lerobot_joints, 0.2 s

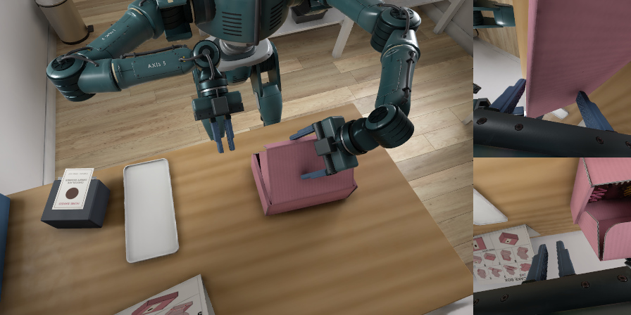R joints 88 54 -84 139 41 -90 81, 458 -180 171, 79 -4 -62, -1 100 -7, 16. L joints 96 10 -92 50 131 -89 -46, 530 -14 160, -33 -48 -81, 93 -3 -37, 86. Torso joints 369. Base. Camera 796 -254 724, -48 14 -87, 29 96 -1
{"right_j1.pos": 88.1, "right_j2.pos": 54.0, "right_j3.pos": -84.1, "right_j4.pos": 138.8, "right_j5.pos": 40.8, "right_j6.pos": -90.3, "right_j7.pos": 80.7, "right_grip.pos": 15, "left_j1.pos": 95.5, "left_j2.pos": 10.0, "left_j3.pos": -92.1, "left_j4.pos": 49.9, "left_j5.pos": 130.6, "left_j6.pos": -89.2, "left_j7.pos": -45.5, "left_grip.pos": 78, "t1.pos": 369.0, "forward.pos": 0.0, "left.pos": 0.0, "turn_left.pos": 0.0}

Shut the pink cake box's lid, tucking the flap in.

{"right_j1.pos": 92.4, "right_j2.pos": 58.0, "right_j3.pos": -84.7, "right_j4.pos": 136.7, "right_j5.pos": 48.3, "right_j6.pos": -86.9, "right_j7.pos": 61.1, "right_grip.pos": 15, "left_j1.pos": 96.5, "left_j2.pos": 17.2, "left_j3.pos": -94.2, "left_j4.pos": 65.9, "left_j5.pos": 125.4, "left_j6.pos": -77.8, "left_j7.pos": -44.0, "left_grip.pos": 74, "t1.pos": 370.5, "forward.pos": 0.0, "left.pos": 0.1, "turn_left.pos": 0.0}
